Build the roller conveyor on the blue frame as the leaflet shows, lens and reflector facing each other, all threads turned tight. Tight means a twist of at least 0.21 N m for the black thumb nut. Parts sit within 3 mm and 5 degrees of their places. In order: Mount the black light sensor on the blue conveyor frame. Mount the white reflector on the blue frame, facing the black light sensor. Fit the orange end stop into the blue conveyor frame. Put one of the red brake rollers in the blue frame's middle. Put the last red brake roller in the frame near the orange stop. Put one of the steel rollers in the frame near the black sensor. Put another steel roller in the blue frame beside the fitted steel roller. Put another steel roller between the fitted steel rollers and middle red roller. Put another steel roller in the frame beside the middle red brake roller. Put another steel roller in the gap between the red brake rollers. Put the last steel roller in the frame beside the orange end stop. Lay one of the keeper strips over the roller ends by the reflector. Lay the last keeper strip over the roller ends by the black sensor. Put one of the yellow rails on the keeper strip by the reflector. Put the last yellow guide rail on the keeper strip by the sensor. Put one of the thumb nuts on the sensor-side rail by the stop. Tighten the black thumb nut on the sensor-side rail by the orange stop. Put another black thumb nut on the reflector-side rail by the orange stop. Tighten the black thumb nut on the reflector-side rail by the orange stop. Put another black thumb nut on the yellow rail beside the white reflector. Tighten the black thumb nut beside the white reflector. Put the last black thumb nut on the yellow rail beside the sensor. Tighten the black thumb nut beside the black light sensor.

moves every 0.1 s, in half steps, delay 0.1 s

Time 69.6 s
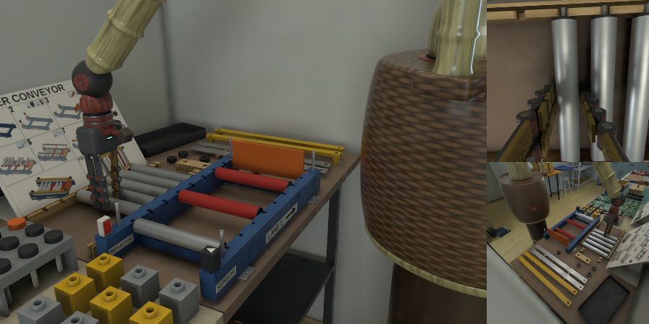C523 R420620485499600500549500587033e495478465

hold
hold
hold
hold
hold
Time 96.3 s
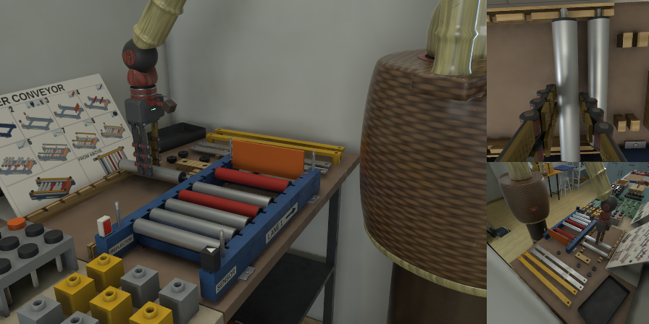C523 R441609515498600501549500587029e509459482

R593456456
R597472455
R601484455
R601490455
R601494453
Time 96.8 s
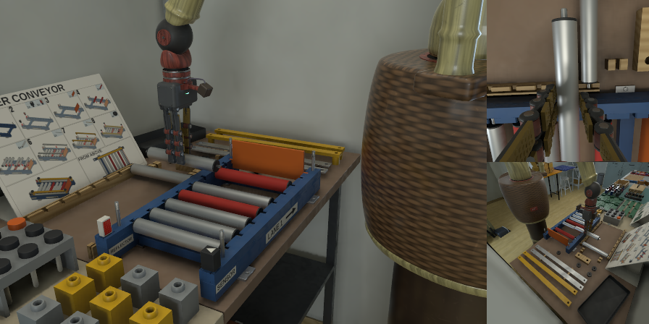C523 R466601503498600501549500587029e519441477

R603498453
R601502453
R595508456498500498500
R575518466
R554526477
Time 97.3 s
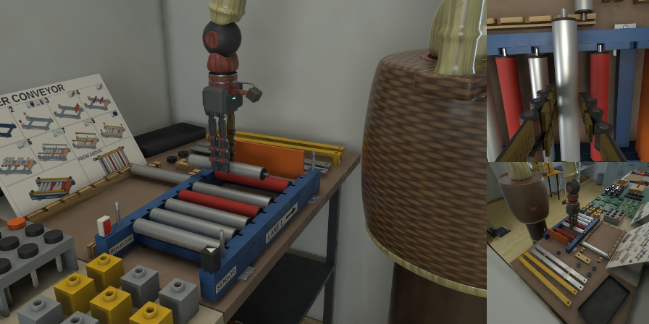C523 R493603491499600500549500587029e526435474

R530526488
R511520495
R502508498
hold
hold
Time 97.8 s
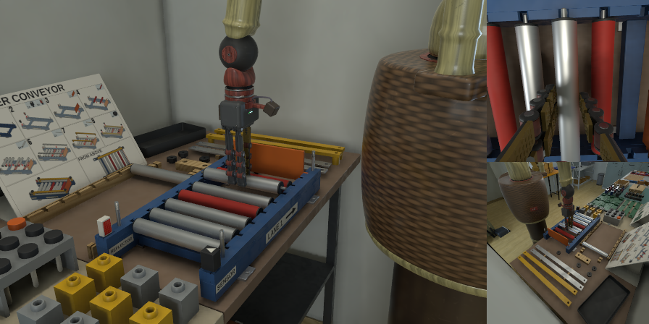C523 R497609488499600500549500587029e524439475

R504498501
R502504500
R500512500
R500516500
R502512498
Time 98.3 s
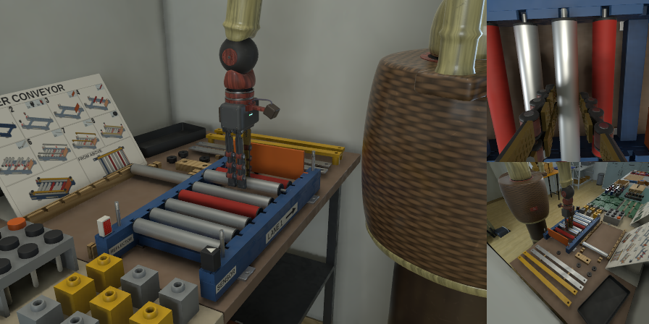C523 R497611488499600500549500587029e523442476

R504506499
hold
Re485504504
R502496500
hold
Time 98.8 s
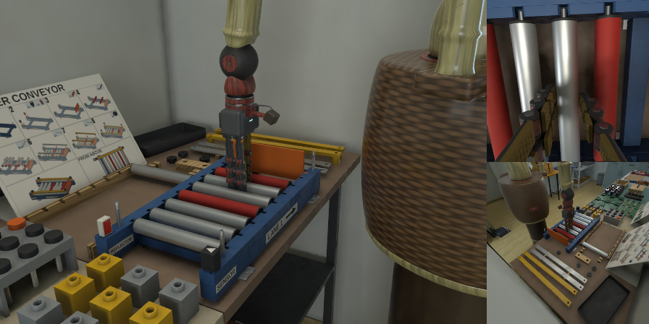C523 R498613488499600500549500587029e522443476

R502498500502500500510
R502498500502500500505
hold
hold
hold
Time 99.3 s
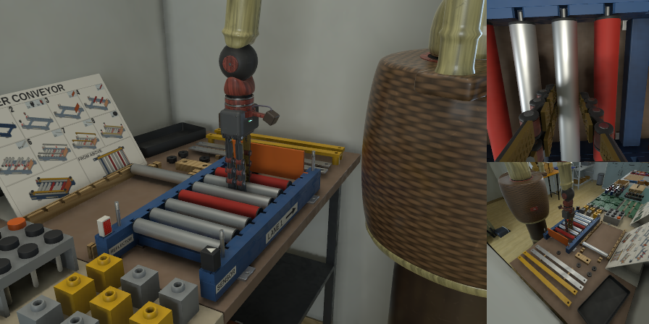C523 R497613488499600501549500587031e522443476

hold
hold
hold
R502478498
R500462502
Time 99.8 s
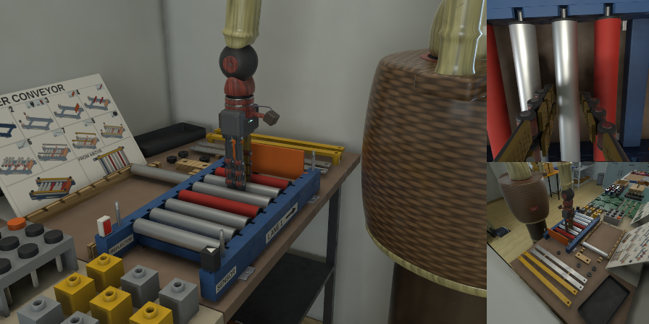C523 R498612488499600501549500587034e522442476

R482458514
R464464527
R440476544
R426488555
R422496558
